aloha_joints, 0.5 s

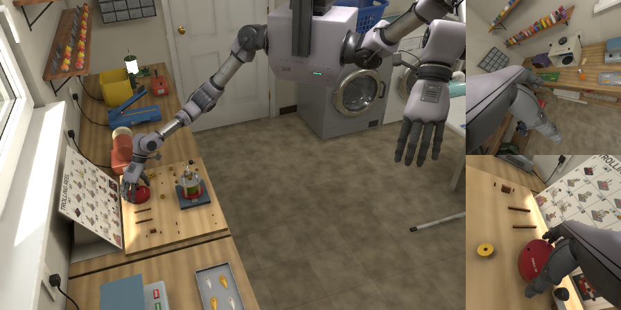R joints 15 36 56 52 -43 -28, 494 -577 47, -1 0 -100, 100 0 -1, 96, tips 15 -12 123, 26 106 124, 5 106 125, -16 106 121, -40 102 103. L joints -23 142 75 -27 43 166, 592 425 635, 0 0 -100, -100 0 0, 96, tips 15 12 123, 26 -105 124, 5 -106 125, -16 -106 122, -40 -102 103. Torso joints 754. Base. Camera 1357 447 1127, -69 -42 -59, -48 88 -7
[-0.403, 2.484, 1.306, -0.465, 0.747, 2.904, 1.00, 0.015, 0.012, 0.123, 0.026, -0.105, 0.124, 0.005, -0.106, 0.125, -0.016, -0.106, 0.122, -0.040, -0.102, 0.103, 0.260, 0.620, 0.983, 0.903, -0.754, -0.483, 1.00, 0.015, -0.012, 0.123, 0.026, 0.106, 0.124, 0.005, 0.106, 0.125, -0.016, 0.106, 0.121, -0.040, 0.102, 0.103, 0.754, 0.000, 0.000, 0.000]

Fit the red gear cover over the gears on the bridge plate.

[-0.403, 2.484, 1.306, -0.465, 0.747, 2.904, 1.00, 0.015, 0.012, 0.123, 0.026, -0.105, 0.124, 0.005, -0.106, 0.125, -0.016, -0.106, 0.122, -0.040, -0.102, 0.103, 0.298, 0.598, 0.899, 0.922, -0.725, -0.549, 0.98, 0.015, -0.005, 0.124, 0.025, 0.100, 0.125, 0.005, 0.103, 0.125, -0.016, 0.103, 0.121, -0.039, 0.100, 0.104, 0.754, 0.000, 0.000, 0.000]
